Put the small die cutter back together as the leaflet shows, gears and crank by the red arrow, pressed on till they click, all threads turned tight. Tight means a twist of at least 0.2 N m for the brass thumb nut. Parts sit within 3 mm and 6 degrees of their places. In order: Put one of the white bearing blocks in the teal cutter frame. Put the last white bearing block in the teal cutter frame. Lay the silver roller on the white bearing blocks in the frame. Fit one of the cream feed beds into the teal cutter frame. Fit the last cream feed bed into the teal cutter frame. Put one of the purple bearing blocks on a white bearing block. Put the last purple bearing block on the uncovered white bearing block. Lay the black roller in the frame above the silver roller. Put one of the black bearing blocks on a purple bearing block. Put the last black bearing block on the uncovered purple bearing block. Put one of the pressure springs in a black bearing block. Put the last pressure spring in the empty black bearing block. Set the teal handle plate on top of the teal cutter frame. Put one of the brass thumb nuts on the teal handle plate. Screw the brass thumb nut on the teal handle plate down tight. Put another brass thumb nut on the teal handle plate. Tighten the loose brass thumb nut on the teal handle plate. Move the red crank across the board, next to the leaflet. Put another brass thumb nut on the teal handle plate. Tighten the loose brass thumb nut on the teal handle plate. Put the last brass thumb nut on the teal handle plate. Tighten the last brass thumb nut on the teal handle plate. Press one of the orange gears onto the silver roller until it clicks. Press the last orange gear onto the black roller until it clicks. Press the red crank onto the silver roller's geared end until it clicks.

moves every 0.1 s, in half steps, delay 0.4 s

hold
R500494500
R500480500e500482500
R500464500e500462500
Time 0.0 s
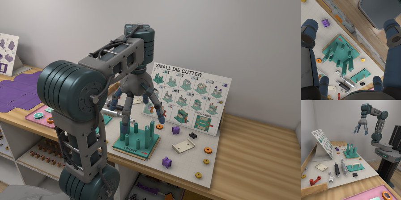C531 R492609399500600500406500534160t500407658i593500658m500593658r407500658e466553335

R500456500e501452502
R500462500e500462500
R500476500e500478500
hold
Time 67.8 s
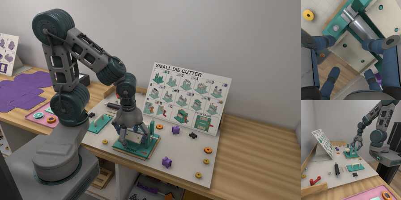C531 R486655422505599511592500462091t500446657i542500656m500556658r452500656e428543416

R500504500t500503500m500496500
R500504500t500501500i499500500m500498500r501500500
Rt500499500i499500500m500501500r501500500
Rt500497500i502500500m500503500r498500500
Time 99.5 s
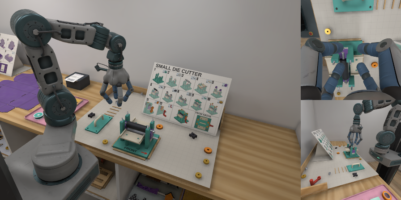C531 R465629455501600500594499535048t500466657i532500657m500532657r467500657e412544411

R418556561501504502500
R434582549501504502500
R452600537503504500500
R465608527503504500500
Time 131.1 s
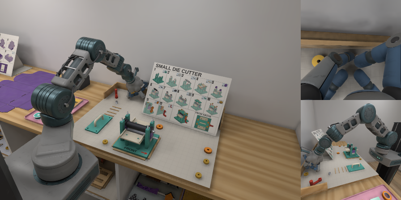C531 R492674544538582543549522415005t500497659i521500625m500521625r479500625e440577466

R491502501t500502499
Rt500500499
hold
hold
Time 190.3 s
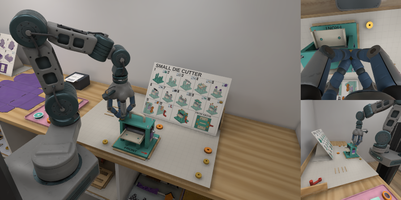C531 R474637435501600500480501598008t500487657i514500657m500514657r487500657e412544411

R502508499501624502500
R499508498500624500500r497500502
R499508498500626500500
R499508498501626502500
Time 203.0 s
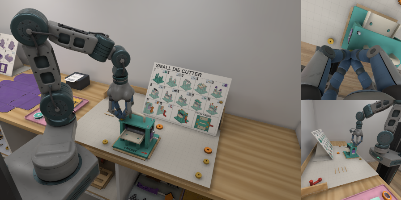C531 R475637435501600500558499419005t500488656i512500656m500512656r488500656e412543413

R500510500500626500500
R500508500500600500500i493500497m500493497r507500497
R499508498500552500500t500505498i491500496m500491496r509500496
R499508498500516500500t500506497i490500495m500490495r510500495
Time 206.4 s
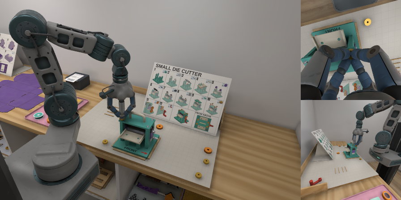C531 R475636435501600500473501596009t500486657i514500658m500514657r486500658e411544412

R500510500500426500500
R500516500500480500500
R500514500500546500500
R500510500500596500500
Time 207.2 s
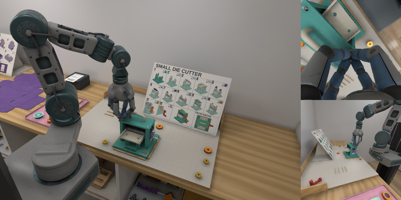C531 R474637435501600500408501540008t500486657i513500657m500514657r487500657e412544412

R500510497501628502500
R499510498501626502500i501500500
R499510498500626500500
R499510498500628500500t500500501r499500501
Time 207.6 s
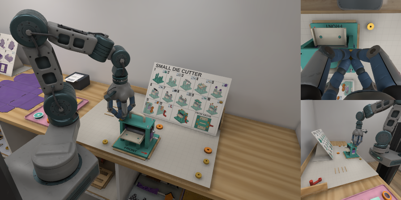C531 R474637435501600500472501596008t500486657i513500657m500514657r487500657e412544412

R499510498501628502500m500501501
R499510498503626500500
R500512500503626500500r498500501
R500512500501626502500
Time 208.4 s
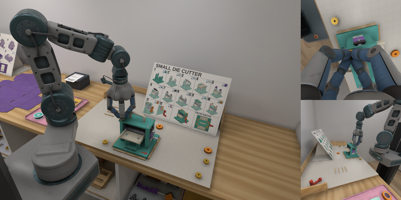C531 R475637435501600500600499506008t500487657i514500657m500514658r487500657e412544412

R500512500500626500500m500501500r497500501
R500512500501628502500t500499500
R499512498501628502500
R499512498500626500500t500498500
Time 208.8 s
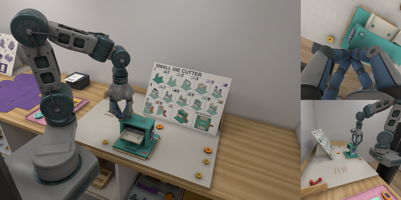C531 R475637435501600500567499426008t500487658i514500658m500514658r487500657e412544413

R499512498500626500500
R499512498500618500500i501500500
R499510498500578500500t500499501
hold
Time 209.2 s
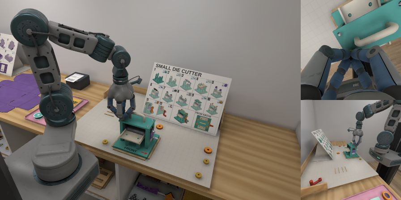C531 R475637435501600500484500401008t500487657i513500658m500514657r487500657e412544413

R500510500i502500501
Rr497500502
Rm500501501
R500506500
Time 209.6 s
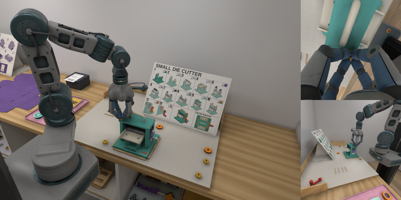C531 R475638435501600500426501432009t500486657i513500657m500514657r486500657e412544413

R500496500
R500492500500476500500
R500494500500428500500t500501500i500500501r499500501
R500498500498392501500i499500500r501500500
R500500500498378501500m500499500r502500499
R500500500500376500500i499500499
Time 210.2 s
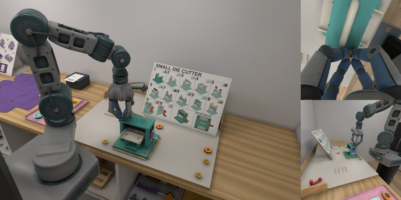C531 R475637435501600500427501431010t500485658i515500658m500514658r485500658e412544413

R500500500500376500500
R500500500500376500500
R500500500498376501500e501496504
R500500500497376500500
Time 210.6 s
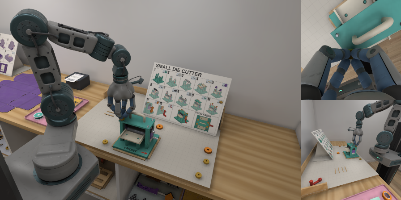C531 R475636435501600500494500400009t500486658i514500658m500514658r485500658e412544412

R499500498499376498500
R502500499500376500500
R503500500498376501500
R500500500498376501500
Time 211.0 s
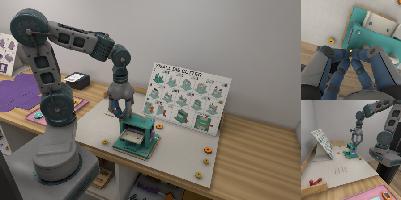C531 R474636435500600500575500433008t500486658i514500657m500514658r486500658e411544412

R500502500498376501500
R500502500500376500500
R500500500500376500500
R500500500499376498500
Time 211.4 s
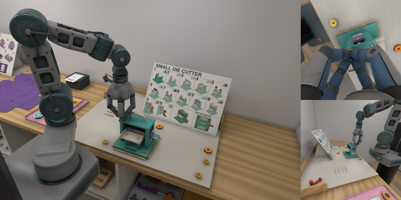C531 R474636435501600500599499517008t500486658i514500657m500514658r486500658e411544412

R500500500497376500500
R500500500497376500500
R500500500498378501500
R500500500498376501500e500498503
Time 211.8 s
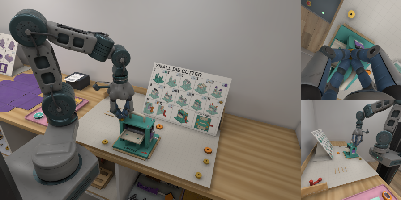C531 R474636435501600500549499587008t500486658i514500657m500514658r486500658e411544412

R500500500500376500500
R500500500500376500500
R502500499499376498500
R502506499499404498500
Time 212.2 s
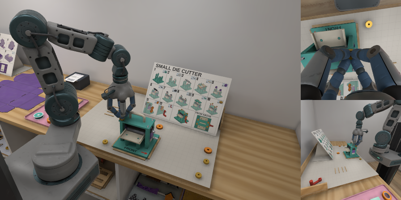C531 R474636435501600500463500593008t500486658i514500657m500514658r486500658e411544411

R498514501500450500500
R500516500500512500500
R500512500500574500500
R500512500500612500500
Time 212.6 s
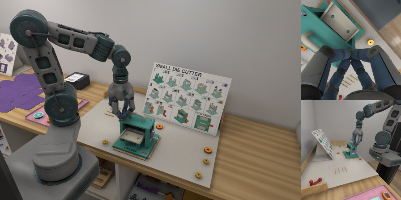C531 R475637435501600500405501530008t500486658i514500657m500514658r486500658e411544412

R500512500501624502500
R500512500501628502500m500501500
R500512500501628502500t500499500
R500512500500628500500
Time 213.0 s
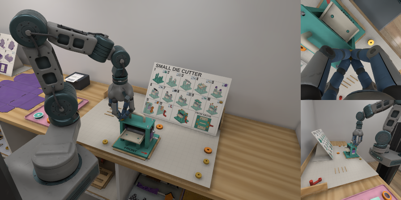C531 R474637435501600500413501549008t500487658i513500657m500513658r486500658e412544412

R500512500501626502500t500499500
R500512500501626502500i501500501
R502510499501626502500
R500510500501628502500
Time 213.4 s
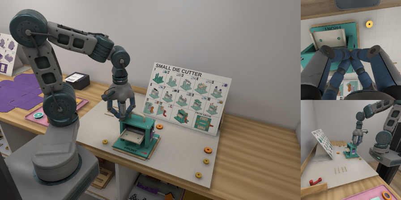C531 R474638435501600500484500599008t500487657i513500657m500514657r486500657e412544412

R499510498501628502500
R499510498501626502500
R499510498501626502500t500499501
R499510498501628502500
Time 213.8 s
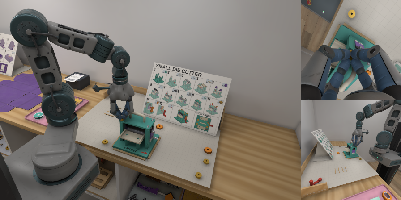C531 R475638435501600500566499575008t500486657i514500657m500514657r486500657e412544412

R499510498500628500500
R499510498500626500500
R499510498500626500500
R500510500503626500500
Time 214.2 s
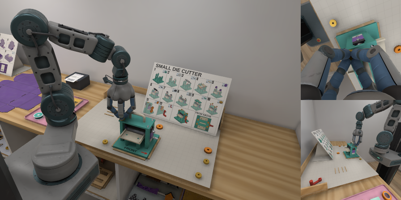C531 R475638435501600500600499495008t500486657i514500657m500514657r486500657e412544413

R500510500502628499500
R499510498500628500500m500501501
R500510500500626500500
R500510500501626502500
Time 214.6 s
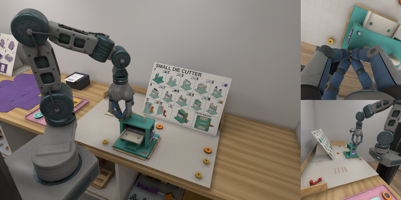C531 R475638435501600500567499426008t500486657i514500657m500514657r486500657e412544413

R500510500501628502500
R500508500500602500500t500486501i514500501m500513501r486500501
R497502500500552500500t500484501i517500501m500515500r484500501
R498498501500496500500t500486500i517500500m500515500r482500501
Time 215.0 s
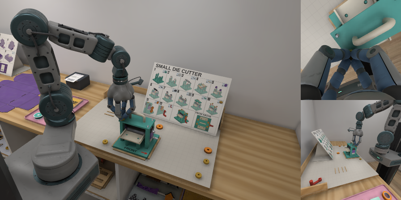C531 R475638435501600500474500404009t500486657i513500657m500514658r487500657e412544413

R500496500500446500500t500498499i504500499m500504499r492500500
R502498499500418500500t500503500i498500500m500499500r501500500
R500500500498406501500t500504500i496500500m500497500
R500500500497426500500i497500500
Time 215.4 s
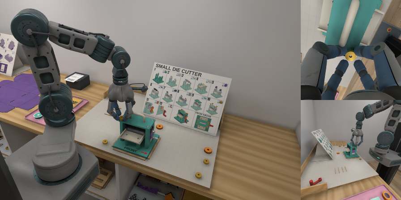C531 R474638435501600500427501432033t500473658i525500658m500525658r476500658e412544413

R500500500500462500500
Rm500499500
hold
hold
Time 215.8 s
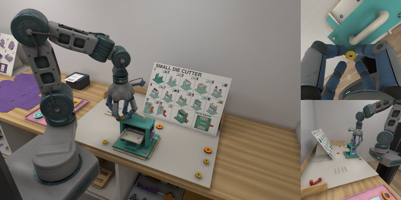C531 R474637435500600500476500403033t500475658i526500658m500526658r474500658e412544413

R500506500
R500514500
R500516500
R500510500t500506500i495500500m500495500r505500500
R500504500
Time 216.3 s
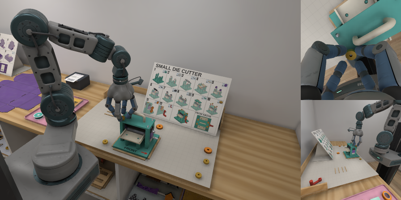C531 R474637435500600500485500401031t500475658i525500658m500525658r475500658e412544413

Rt500506500i495500500m500494500r505500500
Rt500502500m500497500
Rt500508496i488500494m500488494r511500494
Rt500515491i478500487m500478487r521500488
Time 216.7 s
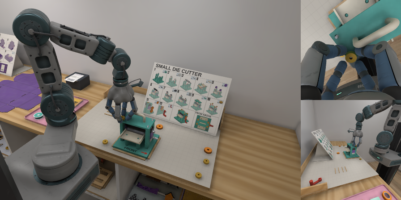C531 R474640435500600500485500401029t500476658i524500658m500524658r475500658e413544413

R499502498500504500500t500516490i476500485m500476485r523500486
R499500498500522500500t500515492i477500487m500477487r521500488
R500500500500542500500t500518491i474500484m500474484r525500485
R500500500500554500500t500520489i470500481m500470481r528500482
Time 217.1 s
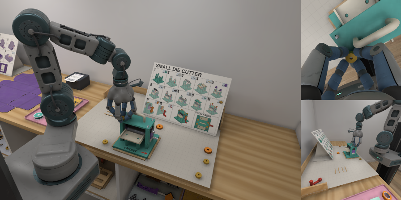C531 R474640435501600500485500401020t500481658i520500658m500520658r480500657e413544413

R499500498500556500500t500521488i469500480m500469480r529500481
R499500498500556500500t500520488
R500500497500552500500i470500480m500470480r528500482
R500500497500534500500
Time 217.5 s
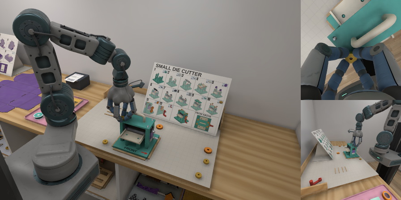C531 R475640435501600500471500404018t500482656i519500657m500519657r482500656e413544413

R499500498500516500500
R499500498500504500500t500521488i469500480m500469479r530500481
Rr530500480
Ri469500479
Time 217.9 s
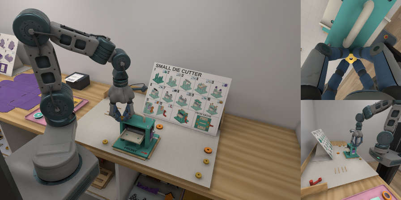C531 R475640435501600500437500422017t500482656i518500656m500518657r482500656e413544413

Rt500511495i483500491m500483491r516500492
Rt500499500i501500500m500501500r500500501
Rt500498500i502500500m500502500r498500500
Rt500497500i503500500m500503500r497500500
hold
Rm500502500
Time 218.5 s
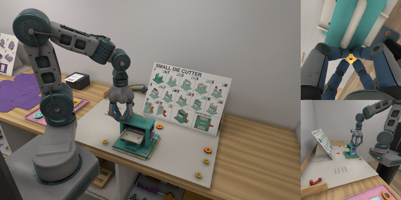C531 R475640435501600500432501426018t500482656i519500656m500518657r482500656e413544413

hold
hold
R501500502500482500500
R500500500500452500500
R500500500500428500500
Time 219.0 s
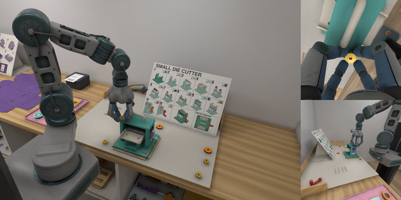C531 R474640435501600500432500427025t500478657i522500657m500522657r478500657e413544413

R500500500500418500500
R500500500500434500500t500503501i497500501m500497501r503500501
R500500500500468500500
R500500500498492501500t500504501i497500501m500496501r504500501
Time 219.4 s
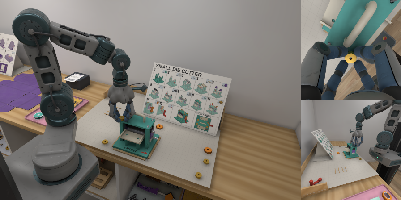C531 R474640435501600500450500414025t500478657i522500657m500522657r478500657e413544413

Rt500504498i493500497m500493497r507500497
Rt500514492i479500488m500479488r522500488
Rt500520487i469500479m500469479r531500479
R500502500500512500500t500517490i473500483m500474483r527500483
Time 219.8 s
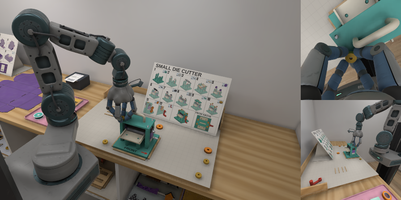C531 R474640435501600500485501401022t500480658i521500658m500521658r480500658e413544413

R500500500500532500500
R500500500500548500500t500519490i471500482m500471482r529500481
R500500500500556500500t500520489i470500480m500470480r531500479
R499500498502556499500
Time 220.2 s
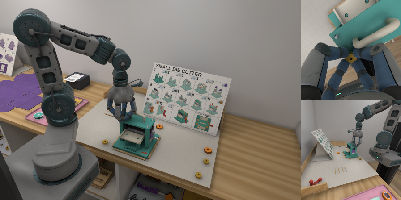C531 R475640435500600500484500401018t500482656i519500656m500518657r482500657e413544413

R499500498502556499500
R500500500500544500500
R500500500500524500500
hold
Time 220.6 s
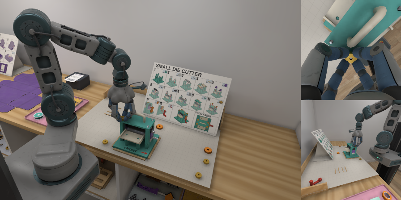C531 R475640435500600500452500412017t500482656i518500656m500518656r482500657e413544413

R499500498500504500500
hold
Rt500515492i476500486m500477486r524500485
Rt500505498i491500496m500492496r509500496
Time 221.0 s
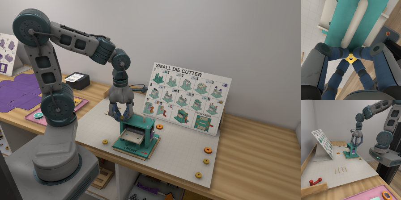C531 R475640435501600500433501426017t500482656i518500656m500518656r482500657e413544413

Rt500499500i501500500m500501500r499500500
Rt500497500i503500500m500503500r497500500
R500500500t500497500i503500500m500503500r497500500
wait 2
Ri501500500
R500500500500494500500
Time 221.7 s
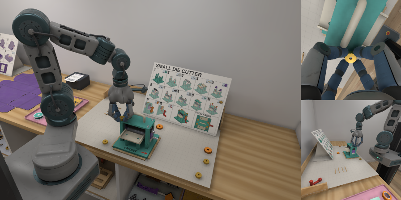C531 R474640435501600500432500426023t500479657i521500657m500521657r479500657e413544413

R500500500500468500500
R500500500500438500500
R500500500500422500500
R502500499500424500500t500503501i497500501m500497501r504500500
R502500499500450500500
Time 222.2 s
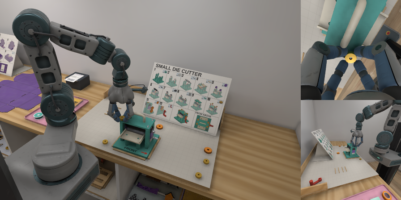C531 R474640435501600500433500426025t500478657i522500657m500522657r478500657e413544413

Rt500504500i496500500m500496500r504500500
Rt500501499i499500499m500499499r502500499
Rt500510495i485500492m500484492r516500492
Rt500518489i472500483m500472482r529500482
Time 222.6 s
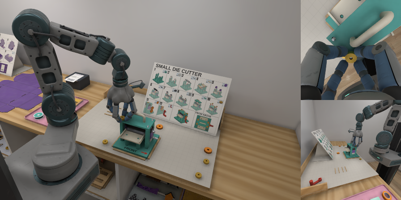C531 R474640435501600500476500403025t500478657i522500657m500522657r479500657e413544413

R500500500498504501500t500519489i471500482m500470481r530500481
R500500500500522500500t500514493i478500488m500478487r523500487
R500500500500542500500t500517491i474500484m500473484r527500483
R500500500500554500500t500519489i470500481m500469480r531500479
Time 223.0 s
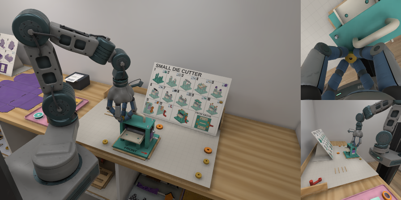C531 R475640435501600500485501401020t500480657i520500657m500519657r481500657e413544413

R500500500500556500500t500522487i467500478m500466477r534500476
R500500500500556500500
R500500500500552500500
R500500500500534500500
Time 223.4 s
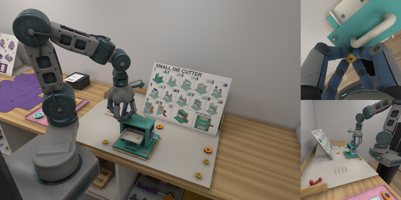C531 R475640435501600500471500404018t500481656i519500656m500518657r482500657e413544413

hold
Ri466500477m500466476r534500476
hold
hold
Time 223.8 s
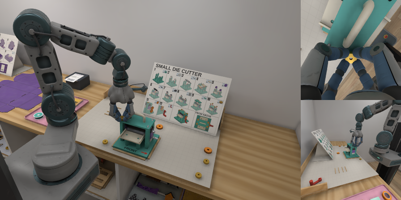C531 R475640435501600500437500422017t500482656i518500656m500518656r482500656e413544413

Rt500511494i482500490m500481490r519500490
Rt500501500i501500500m500501500r499500500
Rt500498500i502500500m500502500r498500500
Rt500497500i503500500m500503500r497500500
R500500497
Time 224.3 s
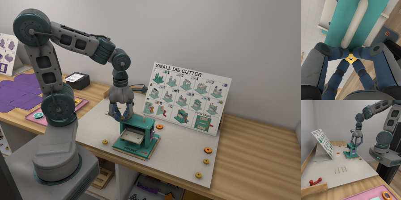C531 R474640435501600500433500425017t500482656i518500656m500518656r482500656e413544413

hold
R500488500500502500500
R500470500
R494458499500492500500m500501500r499500500
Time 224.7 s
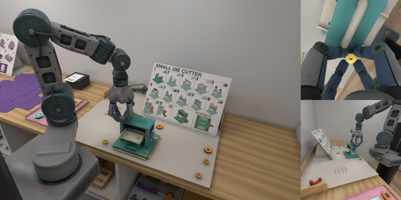C531 R475640435501600500433500426023t500479656i521500656m500521657r479500657e413544413

R487460499500478500500t500499500i501500500m500502500r498500500
R477470499500462500500t500498501i502500500m500503500r497500500e468498493
R468486496500446500500i502500500
R460496492498434501500t500498501i502500501r498500501
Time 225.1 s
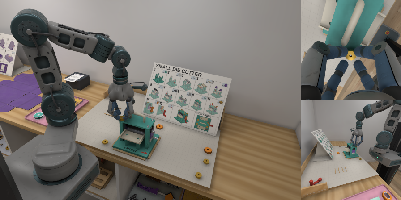C531 R474636435501600500432500426025t500478656i522500657m500522657r479500657e412544412

R461500494498432501500m500501501
R462502495498432501500
R458500496500432500500
R459502495501432502500
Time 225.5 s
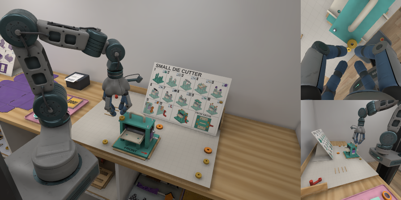C531 R469631435501600500458501409029t500476657i524500657m500524657r476500657e405544411

R459508495500430503500
R467538494498442501500e489494488
R478580496500462500500e520484500
R489610498500482500500e553486512
